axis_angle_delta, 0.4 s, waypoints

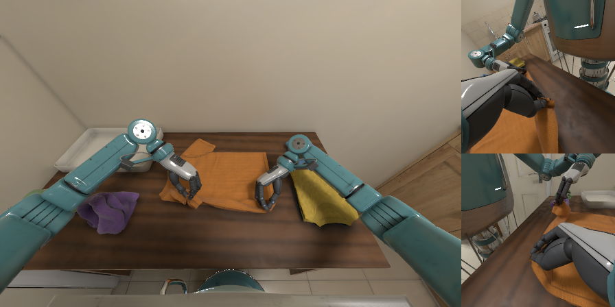R 356 -126 855, -71 0 -71, 0 100 0, 0, tips 16 46 121, 23 56 125, 3 53 124. L 373 137 904, -34 0 -94, 16 99 -6, 0, tips 18 -45 121, 21 -59 125, 5 -53 123. Base. Head 0 49. Camera 149 0 1354, 66 0 -75, 0 -100 0

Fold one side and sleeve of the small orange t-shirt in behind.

right position: -0.2 0.0 -0.1; rotation: 0.28 0.96 0.01 0.1; thumb: 0.4 2.7 -1.5; index: -0.4 -2.4 -1.2; middle: 0.1 -0.9 -0.5
left position: -0.2 0.0 -0.1; rotation: -0.26 0.93 -0.26 0.2; thumb: 0.1 -2.7 -1.5; index: -0.2 2.5 -1.2; middle: 0.0 0.7 -0.4
base: 0.0 0.0 0.0
head: 0.1 0.0
